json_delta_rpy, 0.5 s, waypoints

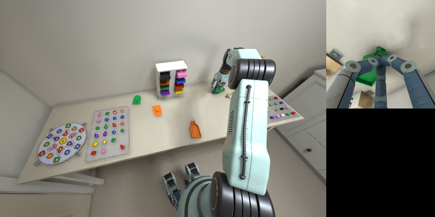R 487 -412 43, 1 -1 -100, 99 17 1, 0, tips 0 -6 146, 6 4 146, -6 4 147. Base. Camera 46 185 612, 57 -23 -79, -37 -93 0

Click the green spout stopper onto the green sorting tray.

{"arm": {"position": {"x": 0.0, "y": 0.0, "z": 3.9}, "rotation": {"roll": 0.4, "pitch": 0.5, "yaw": 0.0}, "thumb": {"thumb_x": 0.0, "thumb_y": 7.6, "thumb_z": -3.3}, "index": {"index_x": -7.9, "index_y": -6.0, "index_z": -4.0}, "middle": {"middle_x": 9.0, "middle_y": -6.0, "middle_z": -5.0}}, "base": {"forward": 0.1, "left": 0.1, "turn_left": 0.0}}
